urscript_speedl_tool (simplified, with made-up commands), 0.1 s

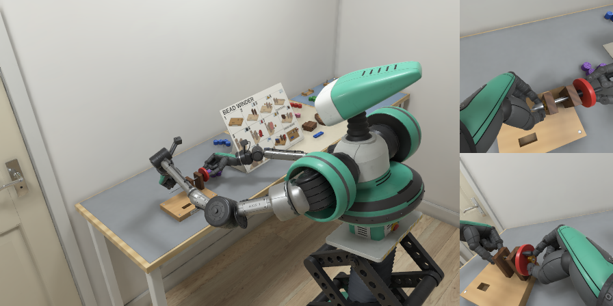R -152 897 1419, -70 45 -55, -68 -20 71, 5, tips 15 32 124, 16 61 125, 6 43 72, -10 40 64, -21 39 58. L -239 895 1338, 56 81 13, 65 -34 -67, 4, tips 15 -33 124, 16 -58 126, 7 -45 63, -10 -43 55, -22 -42 51. Base. Camera 1773, -3 50 87, 100 6 0

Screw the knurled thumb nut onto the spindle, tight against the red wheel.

right: speedl(in_tool([0.000, 0.000, 0.000, 0.22, -0.01, 0.42]), a=5)
right: rq_move(255)
right: set_thumb([0.000, 0.000, 0.000])
right: set_index([0.000, 0.000, 0.000])
right: set_middle([0.000, 0.001, -0.011])
right: set_ring([0.000, 0.000, -0.013])
right: set_little([0.000, 0.000, 0.000])
left: speedl(in_tool([0.000, 0.000, 0.000, 0.00, 0.00, 0.00]), a=5)
left: rq_move(255)
left: set_thumb([0.000, 0.000, 0.000])
left: set_index([0.000, 0.000, 0.000])
left: set_middle([0.000, 0.000, 0.000])
left: set_ring([0.000, 0.000, 0.000])
left: set_little([0.000, 0.000, 0.000])
set_base([0.000, 0.000, 0.00])
